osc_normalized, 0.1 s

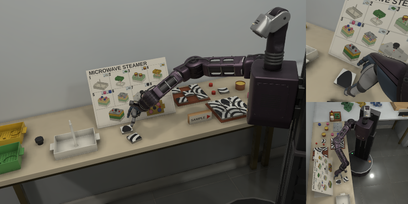R 667 -3 57, 37 27 -89, 59 -81 0, 48, tips 13 -2 104, 13 80 106, 5 36 63, -9 34 55, -18 33 49. Base. Camera 99 1070 853, 33 -80 -50, -94 -33 -8

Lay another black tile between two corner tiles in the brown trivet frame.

[0.038, 0.026, -0.042, 0.000, 0.000, 0.000, -0.18, 0.000, 0.000, 0.000, 0.000, 0.000, 0.000, 0.000, 0.000, 0.000, 0.000, 0.000, 0.000, 0.000, 0.000, 0.000, 0.000, 0.000, 0.000]
